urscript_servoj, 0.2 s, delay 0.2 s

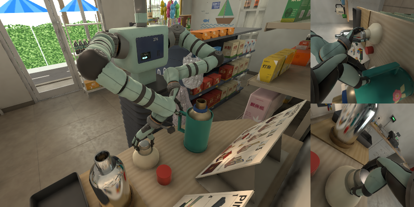R joints 82 50 -112 102 -129 104 -30, 371 -287 74, 0 0 -100, -38 -92 0, 47, tips 12 8 105, 16 68 105, 3 68 106. L joints 67 23 -87 118 34 -89 53, 377 -74 159, 69 15 -71, -22 98 0, 12, tips 12 -26 104, 18 -50 106, 3 -50 105. Torso joints 392. Base. Camera 746 -506 559, -68 52 -53, 63 78 -4
servoj([1.4277, 0.8765, -1.9570, 1.7862, -2.2469, 1.8184, -0.5296]) # right
rq_move(107) # right
set_thumb([0.012, 0.008, 0.105]) # right
set_index([0.016, 0.068, 0.105]) # right
set_middle([0.003, 0.068, 0.106]) # right
servoj([1.1773, 0.4016, -1.5227, 2.0580, 0.5874, -1.5548, 0.9332]) # left
rq_move(217) # left
set_thumb([0.012, -0.026, 0.104]) # left
set_index([0.018, -0.050, 0.106]) # left
set_middle([0.003, -0.050, 0.105]) # left
set_torso([0.392])
set_base([0.000, 0.000, 0.0000])

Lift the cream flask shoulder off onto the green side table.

servoj([1.4403, 0.8817, -1.9626, 1.8026, -2.2542, 1.8204, -0.5340]) # right
rq_move(82) # right
set_thumb([0.013, 0.003, 0.104]) # right
set_index([0.015, 0.075, 0.105]) # right
set_middle([0.003, 0.075, 0.106]) # right
servoj([1.1784, 0.4016, -1.5239, 2.0561, 0.5876, -1.5513, 0.9307]) # left
rq_move(255) # left
set_thumb([0.017, -0.064, 0.083]) # left
set_index([0.016, -0.019, 0.088]) # left
set_middle([0.004, -0.038, 0.099]) # left
